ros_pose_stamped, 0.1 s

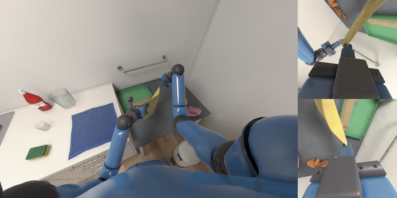R 647 -203 1046, 34 32 -88, 61 64 47, 2. L 482 -65 1058, 67 -59 -45, 45 81 -38, 2. Base. Head -10 52. Camera 104 -13 1611, 60 -11 -79, -17 -98 0
right_pose: {position: {x: 0.6474, y: -0.2025, z: 1.0458}, orientation: {x: 0.362, y: 0.901, z: 0.219, w: 0.098}}
right_gripper: {position: 0.0019}
left_pose: {position: {x: 0.4822, y: -0.0649, z: 1.0582}, orientation: {x: 0.119, y: 0.843, z: -0.287, w: 0.440}}
left_gripper: {position: 0.0020}
base: {forward: 0.0000, left: 0.0000, turn_left: 0.000}
head: {pan: -0.176, tilt: 0.909}

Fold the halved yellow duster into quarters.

right_pose: {position: {x: 0.6490, y: -0.2034, z: 1.0514}, orientation: {x: 0.346, y: 0.907, z: 0.204, w: 0.125}}
right_gripper: {position: 0.0034}
left_pose: {position: {x: 0.4810, y: -0.0659, z: 1.0527}, orientation: {x: 0.129, y: 0.834, z: -0.276, w: 0.459}}
left_gripper: {position: 0.0046}
base: {forward: -0.0002, left: -0.0001, turn_left: 0.000}
